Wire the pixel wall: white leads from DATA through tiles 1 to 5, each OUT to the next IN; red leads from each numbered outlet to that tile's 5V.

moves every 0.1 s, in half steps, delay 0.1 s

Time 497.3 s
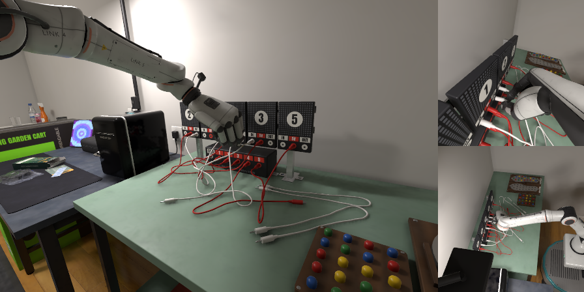C516 R506549422524591533580500441000t535560675i530578679m509562604r486558593l470556583e414476326

Rt504505498i499496498
Rt503505498i500495498
Rt503495501i501493498
Rt501487503i501491498
R500496503t499479503i501491498
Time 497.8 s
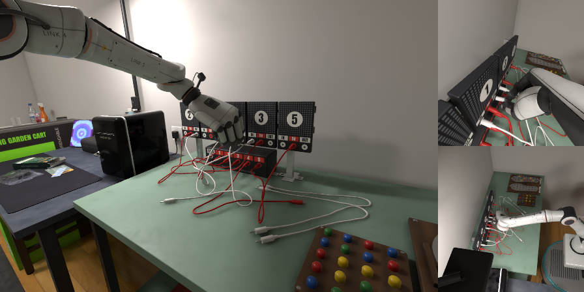C516 R506549422524591534580500441000t535557676i530578678m509562604r486558593l470556583e414477326

Rt495480502
Rt496497500
Rt494505500i499497499
Rt494511499i498500499
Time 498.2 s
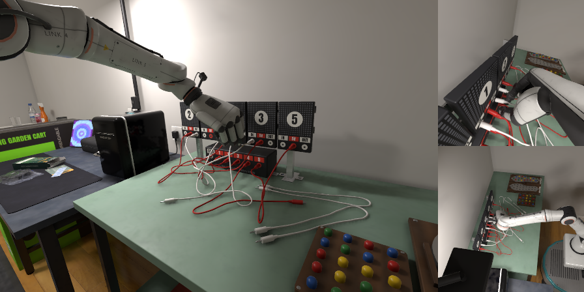C516 R507549422525591533580500440002t534544677i531574678m509562604r486558593l470556583e414477326

Rt496512499i497502500
Rt501504500i497504500
Rt504498500i499502499
Rt504495500i502500499
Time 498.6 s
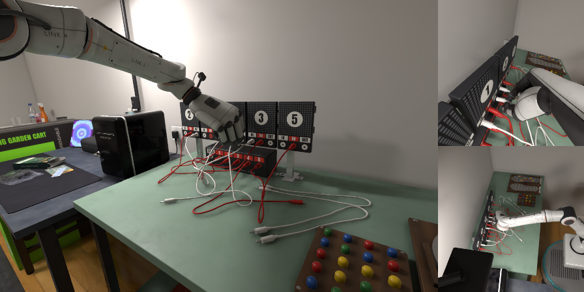C516 R506549422525591534580500441000t528556677i528579678m509562604r486558593l470556583e414477326

Ri503497499
Ri503494499
Ri502491499
R500498500i501491498
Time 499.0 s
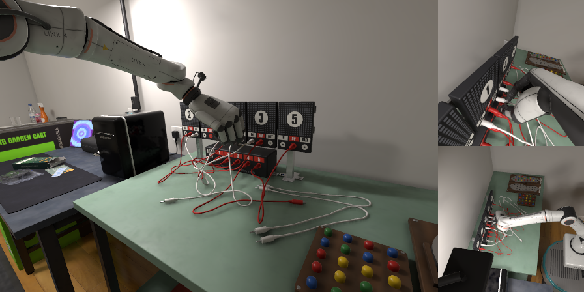C516 R506549422525591534580500441000t532551677i530579678m509562604r486558593l470556583e414477326

R501496498i499491498
Ri498494499
Ri497497499
Ri497501499
